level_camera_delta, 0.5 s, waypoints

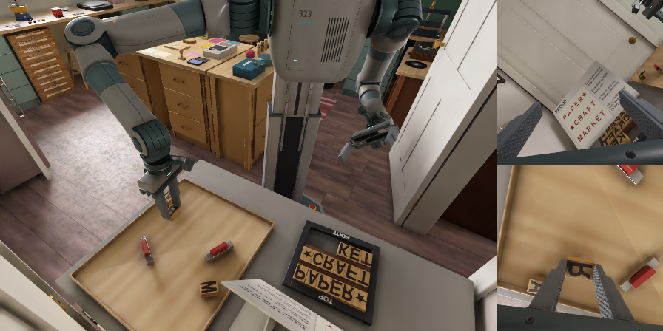R -220 621 503, 0 100 -1, -38 -1 -92, 44. L 350 471 608, -54 -15 -83, -67 67 32, 128. Base. Camera 1530, 1 66 75, 100 -2 0

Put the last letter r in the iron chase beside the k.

R660480470501385501490 L501500500500500500500 B500500501
